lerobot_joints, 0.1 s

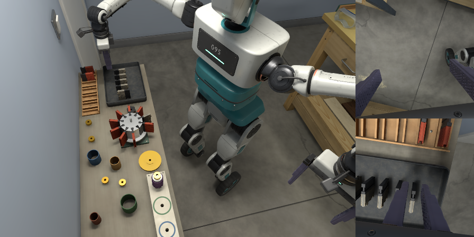R joints 106 82 -104 107 -87 90 -130, 393 -436 964, 0 0 -100, -42 -91 0, 24. L joints 36 119 -25 100 116 -98 -3, 275 549 1128, 0 0 -100, 0 -100 0, 128. Torso joints 382. Base. Camera 739 494 1812, -39 -45 -80, -79 62 4
{"right_j1.pos": 105.8, "right_j2.pos": 81.7, "right_j3.pos": -104.5, "right_j4.pos": 106.9, "right_j5.pos": -87.3, "right_j6.pos": 90.5, "right_j7.pos": -130.1, "right_grip.pos": 19, "left_j1.pos": 35.6, "left_j2.pos": 119.4, "left_j3.pos": -25.5, "left_j4.pos": 100.4, "left_j5.pos": 115.8, "left_j6.pos": -98.2, "left_j7.pos": -3.0, "left_grip.pos": 100, "t1.pos": 382.1, "forward.pos": 0.0, "left.pos": 0.0, "turn_left.pos": 0.0}

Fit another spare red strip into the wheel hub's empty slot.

{"right_j1.pos": 107.7, "right_j2.pos": 73.8, "right_j3.pos": -108.3, "right_j4.pos": 92.7, "right_j5.pos": -85.2, "right_j6.pos": 88.4, "right_j7.pos": -137.5, "right_grip.pos": 19, "left_j1.pos": 35.2, "left_j2.pos": 119.4, "left_j3.pos": -24.8, "left_j4.pos": 100.0, "left_j5.pos": 116.0, "left_j6.pos": -98.7, "left_j7.pos": -3.0, "left_grip.pos": 100, "t1.pos": 378.3, "forward.pos": 0.0, "left.pos": 0.0, "turn_left.pos": 0.0}
